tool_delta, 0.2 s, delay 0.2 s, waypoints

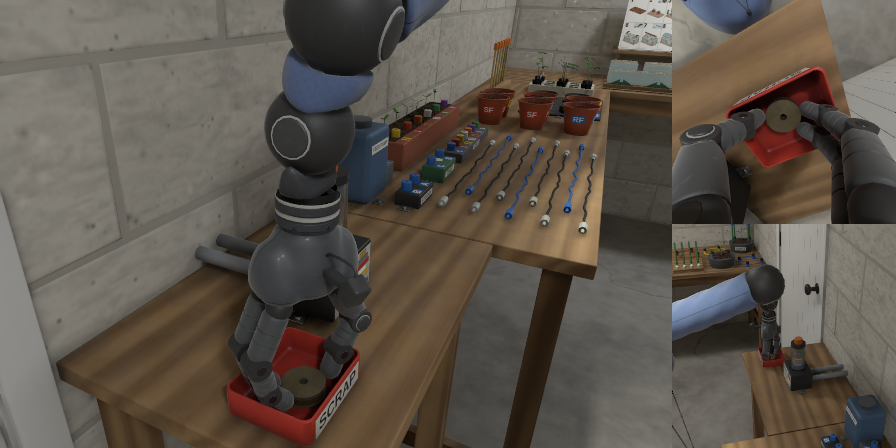R -30 371 415, -4 100 -2, -83 -4 -56, 44, tips 0 -37 176, 15 30 178, -15 29 178. Camera 398, 1 42 91, 100 -2 0

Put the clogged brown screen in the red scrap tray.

R500500483499500500507t500496501i500504500m500502500
